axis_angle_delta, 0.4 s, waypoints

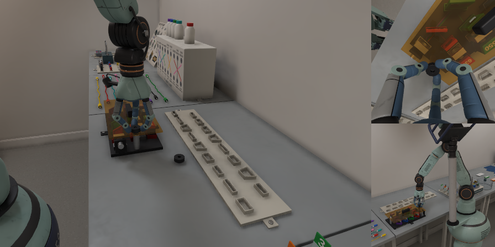R 277 230 80, 0 0 -100, 98 22 0, 23, tips 0 -21 146, 19 2 145, -10 16 145. Base. Camera 185 -399 393, 32 84 -43, 94 -35 3

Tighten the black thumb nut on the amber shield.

position: 0.0 0.1 0.1; rotation: 0.00 0.00 -1.00 23.1; gripper: 0.5; thumb: 0.0 2.2 -1.1; index: -3.1 0.1 -1.5; middle: 1.4 -3.2 -1.7
